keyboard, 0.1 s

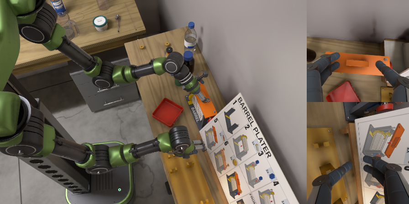R 114 1235 428, 62 77 18, 74 -64 21, 23, tips 0 -21 145, 12 20 146, -12 19 147. L 151 1149 681, 52 84 16, 29 1 -96, 79, tips 0 48 145, 12 -47 146, -12 -48 147. Base. Camera 1356, -6 87 48, 100 7 0

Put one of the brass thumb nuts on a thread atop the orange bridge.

L> a5 r1 w14 k1 q2 j1 x12 thumb 0 -6 0 index 0 6 0 middle 0 6 0
